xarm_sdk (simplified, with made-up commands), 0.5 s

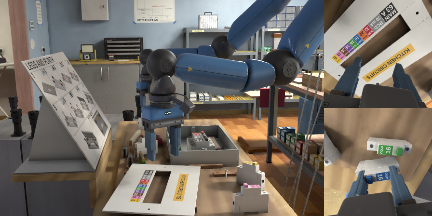R 633 -366 85, 0 0 -100, 90 44 0, 41. L 608 320 114, 0 0 -100, -88 -47 0, 59. Base. Camera 652 1203 414, -5 -98 -20, -100 5 -1
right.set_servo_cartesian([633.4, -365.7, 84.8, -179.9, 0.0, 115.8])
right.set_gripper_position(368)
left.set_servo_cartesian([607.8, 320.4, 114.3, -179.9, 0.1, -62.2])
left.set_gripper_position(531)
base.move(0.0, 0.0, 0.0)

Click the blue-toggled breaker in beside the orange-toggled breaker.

right.set_servo_cartesian([614.7, -324.4, 172.8, -180.1, 0.2, 113.0])
right.set_gripper_position(278)
left.set_servo_cartesian([607.4, 320.6, 114.5, -179.9, 0.1, -62.2])
